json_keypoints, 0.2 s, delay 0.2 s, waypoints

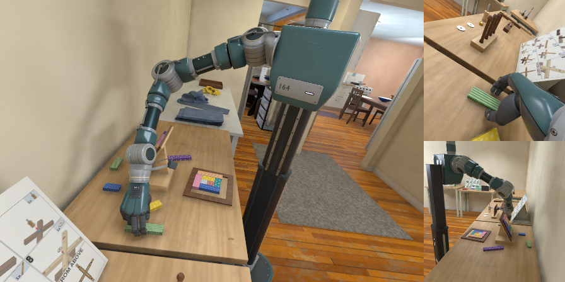R 479 -217 30, -9 10 -99, 80 60 -1, 41, tips 15 18 124, 24 75 125, 6 75 125, -10 40 66, -21 39 60. Base. Camera 762 150 577, -76 -47 -44, -58 80 16
{"arm": {"points": [489.6, -229.6, 148.7, 454.2, -235.9, 30.1, 503.4, -199.0, 29.4], "thumb": [14.8, 18.5, 124.3], "index": [23.6, 75.2, 125.2], "middle": [6.1, 74.6, 124.9], "ring": [-10.1, 40.2, 65.9], "little": [-21.5, 39.0, 59.7]}, "base": [0.0, 0.0, 0.000]}

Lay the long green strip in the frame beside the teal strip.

{"arm": {"points": [490.1, -228.7, 138.5, 459.1, -231.7, 20.0, 498.9, -202.1, 19.2], "thumb": [14.8, 23.6, 124.3], "index": [23.6, 66.6, 125.2], "middle": [6.1, 70.6, 124.8], "ring": [-10.1, 40.2, 65.5], "little": [-21.2, 39.0, 59.8]}, "base": [0.1, 0.1, 0.000]}
